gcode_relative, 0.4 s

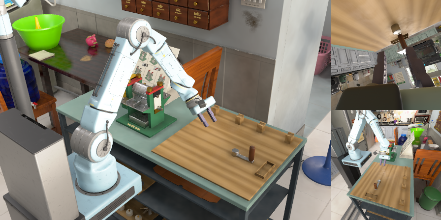R 499 -180 120, 0 -65 -76, 95 -23 19, 32. Base. Camera -562 -893 955, 64 57 -52, 65 -76 -3

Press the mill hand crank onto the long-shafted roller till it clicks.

G91 G1 X0.5 Y-70.9 Z-50.1 A-7.9 B9.9 C9.1 S31.7
